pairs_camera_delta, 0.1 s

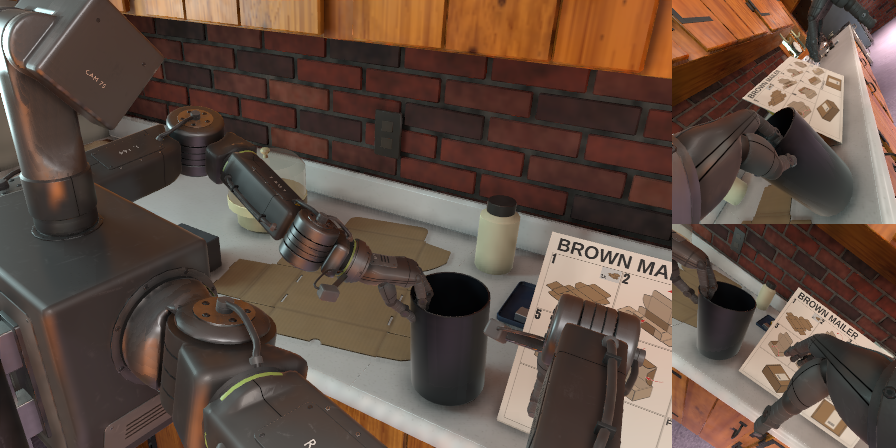R 251 185 707, -7 77 63, 52 -51 69, 81, tips 13 -10 103, 18 89 104, 3 90 105, -11 90 102, -24 88 86. L 121 136 892, 40 81 43, -92 37 16, 0, tips 14 -33 103, 17 -43 105, 4 -43 104, -10 -43 101, -23 -51 91. Base. Camera 1589, 0 -89 -46

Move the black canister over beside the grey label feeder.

R: position x=+0 y=+0 z=+0 | L: position x=-4 y=-18 z=+0 rotation rx=+0.0 ry=-0.6 rz=+0.5 thumb thumb_x=+1 thumb_y=-33 thumb_z=-21 index index_x=-2 index_y=+22 index_z=-12 middle middle_x=-1 middle_y=+7 middle_z=-4 ring ring_x=+1 ring_y=+2 ring_z=+0 little little_x=+0 little_y=+1 little_z=+0 | base forward=+0 left=+0 turn_left=+0.0
